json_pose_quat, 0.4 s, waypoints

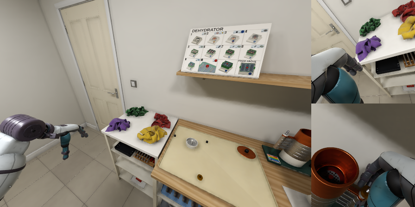R 750 -829 223, 4 -1 -100, 96 -26 4, 35, tips 22 32 153, 34 84 155, 9 92 157. L 419 552 211, 0 0 -100, -98 -18 0, 119, tips 21 14 152, 30 -130 154, 6 -130 154. Base. Camera 135 23 684, 86 22 -47, 25 -97 0
{"right": {"position": [0.750, -0.829, 0.223], "rotation": [0.016, 0.795, 0.607, 0.010], "gripper": 0.035, "thumb": [0.022, 0.032, 0.153], "index": [0.034, 0.084, 0.155], "middle": [0.009, 0.092, 0.157]}, "left": {"position": [0.419, 0.552, 0.211], "rotation": [0.002, -0.767, 0.642, 0.001], "gripper": 0.119, "thumb": [0.021, 0.014, 0.152], "index": [0.030, -0.130, 0.154], "middle": [0.006, -0.130, 0.154]}, "base": [0.000, 0.000, 0.000]}

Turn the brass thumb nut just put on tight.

{"right": {"position": [0.758, -0.857, 0.222], "rotation": [0.013, 0.796, 0.606, 0.010], "gripper": 0.031, "thumb": [0.021, 0.032, 0.153], "index": [0.033, 0.083, 0.155], "middle": [0.009, 0.081, 0.154]}, "left": {"position": [0.418, 0.551, 0.212]}, "base": [0.000, 0.000, -0.001]}
